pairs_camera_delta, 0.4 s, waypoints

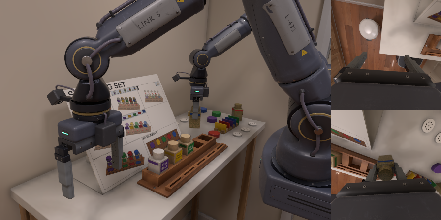R 122 17 1028, -3 96 29, 15 -29 95, 46. L -136 126 488, -3 96 29, 54 -23 81, 110. Base. Camera 427, 3 -96 -29

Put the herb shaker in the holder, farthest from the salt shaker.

R: position x=+10 y=+1 z=-19 rotation rx=-1.5 ry=+42.0 rz=+12.8 grip=-10 | L: position x=+0 y=+0 z=+0 | base forward=+0 left=+0 turn_left=+0.0
